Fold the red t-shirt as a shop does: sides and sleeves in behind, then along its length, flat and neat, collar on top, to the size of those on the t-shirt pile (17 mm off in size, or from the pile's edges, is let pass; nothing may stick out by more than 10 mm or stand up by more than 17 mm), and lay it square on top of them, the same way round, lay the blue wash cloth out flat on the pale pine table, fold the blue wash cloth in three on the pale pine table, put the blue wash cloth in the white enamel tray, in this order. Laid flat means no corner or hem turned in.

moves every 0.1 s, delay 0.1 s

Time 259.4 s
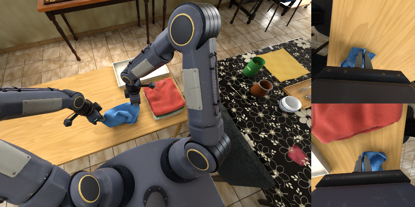C561 R473666341495600496521497402006e522548325 L432666319515598509436503577005e401547271

R496473499502497501500 L491473502501506502500
R494472498502497501500 L490472503501506502500
R493471497502497501500 L489471502501506502500
R492471497502497501500 L487472503502506502500
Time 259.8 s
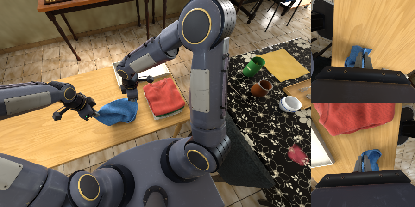C561 R471655341494600498525500403006e527543320 L428654320514599509442500582005e402543262

R491470497502497501500 L486472503502506502500
R489470498502497501500 L485471504502506502500
R488471498502497501500 L484471504501506503500
R489472497503497501500 L483472503501506503500
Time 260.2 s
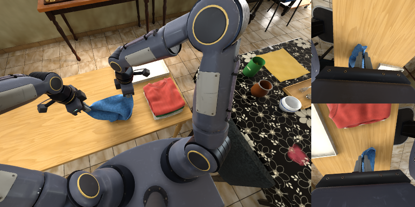C561 R466643340493600501529503404006e530539315 L422642322511599511450497586005e403540254

R489473497503498501500 L484474503502505502500
R487474498503499501500 L483475503503505501500
R486476500503499501500 L483476503503504501500
R485477502503499501500 L482476503503503502500
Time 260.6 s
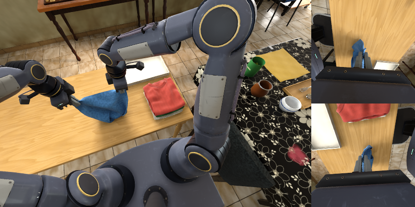C561 R461632340491600505532507405006e531537311 L415632324510599513456493590005e405538247

R484477503503499501500 L482477503503503502500
R484478503503499501500 L482478502503503501500
R483480503503499501500 L482480502503503501500
R483482504503499501500 L482481502503503502500
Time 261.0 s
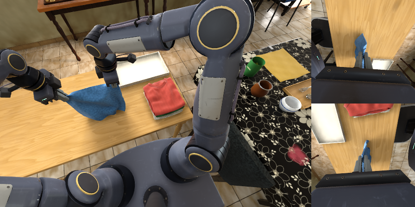C561 R454623341490599509533511406005e529536310 L407623325509598517460488591005e407536243

R484483504503499501500 L484483502
R485484504503499502500 L484485502502502501500
R486486504 L485486502502502501500
R488488503502500501500 L487487501502502501500
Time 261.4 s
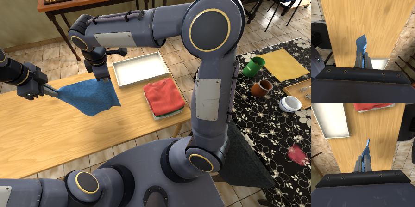C561 R447616343488599512534516407005e526537309 L400616326508598519464485592005e408536241

R490490503 L489489501502502501500
R494494501 L494493500
R498497500 L499497500
hold
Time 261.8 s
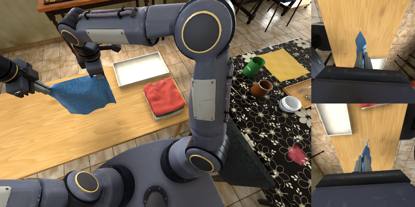C561 R443613344488598514534517407005e523538310 L396613327507597521466483592005e408536240

hold
hold
hold
hold
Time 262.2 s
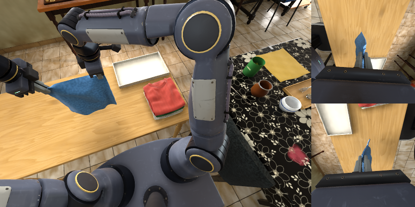C561 R443613344488598514534517407005e523538310 L396613327507597521466483592005e408536240

hold
hold
hold
hold
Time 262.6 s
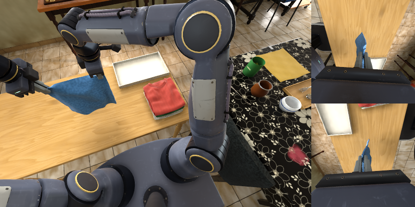C561 R443613344488598514534517407005e523538310 L396613327507597521466483592005e408536240

hold
hold
hold
hold
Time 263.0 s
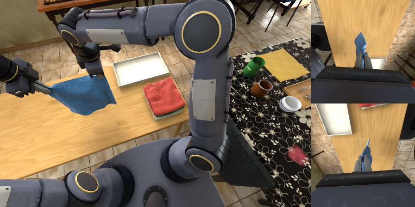C561 R443613344488598514534517407005e523538310 L396613327507597521466483592005e408536240

hold
hold
hold
hold
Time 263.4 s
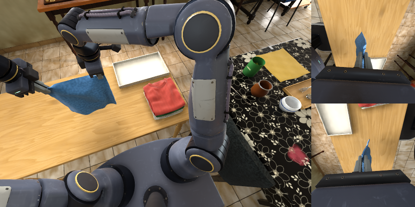C561 R443613344488598514534517407005e523538310 L396613327507597521466483592005e408536240

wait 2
R502500498 L501499498
R503500492499499500500 L503499492498500500500
R505499484497499499500 L505499484497500499500
R507499479496500498500 L506499478496500498500
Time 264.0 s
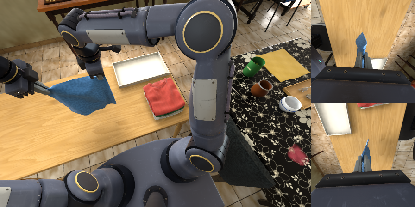C561 R444613342488598512534516407005e523537309 L396613325507598519466484593005e409535240

R508499477495500498500 L506500476495500498500
R508500476495500498500 L506500475494500498500
R508500475494500498500 L507500475494500498500
R508500473493500498500 L507500473494500498500
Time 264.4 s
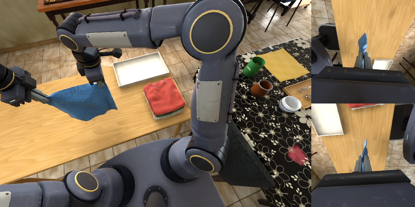C561 R446613333491599506535509407005e525536308 L398613315510599513465492593005e412534235

R508500473493500498500 L507500473493500498500
R507500473493500497500 L507500473493500497500
R507501473493500497500 L507500473492500497500
R507502474492500497500 L506501473492500497500
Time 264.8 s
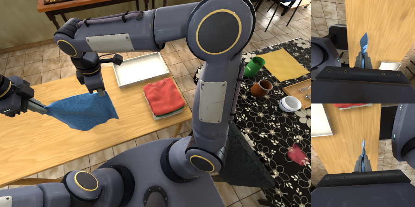C561 R449613322494600496535498406005e526535306 L401613304514599504465501594005e416532232

R507503474492500497500 L505503473492500497500
R507505474491500497500 L505506473491500497500
R506508475491500497500 L505508475491500497500
R504511484492500497500 L503510483492500497500
